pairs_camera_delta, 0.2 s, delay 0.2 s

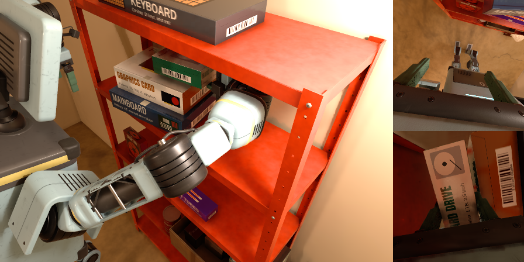R 27 -180 846, -63 -49 60, 3 76 66, 59. L -433 -166 927, 1 75 66, 71 46 -53, 110. Camera 1822, -1 -75 -66

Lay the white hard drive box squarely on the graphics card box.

R: position x=-4 y=+0 z=+3 rotation rx=+1.6 ry=-1.5 rz=+0.9 grip=-9 | L: position x=-1 y=+0 z=+0
